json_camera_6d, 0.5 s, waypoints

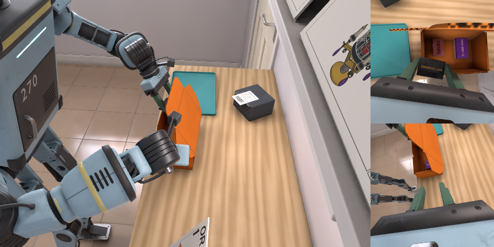R -39 84 827, 7 13 99, 99 7 -8, 36. L -58 -75 1116, 46 77 45, -37 62 -69, 64. Base. Camera 811, 0 -74 -67
{"right": {"position": [-0.039, 0.084, 0.827], "rotation": [0.077, -0.990, 0.119, 0.994, 0.068, -0.084], "gripper": 0.036}, "left": {"position": [-0.058, -0.075, 1.116], "rotation": [0.806, -0.153, -0.571, -0.370, 0.623, -0.689], "gripper": 0.064}, "base": [0.000, 0.000, 0.000]}

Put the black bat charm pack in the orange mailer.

{"right": {"position": [-0.039, 0.083, 0.827], "rotation": [0.077, -0.990, 0.119, 0.994, 0.067, -0.084], "gripper": 0.036}, "left": {"position": [-0.034, -0.001, 1.112], "rotation": [0.858, -0.298, -0.419, -0.129, 0.664, -0.737], "gripper": 0.060}, "base": [0.000, 0.000, 0.000]}
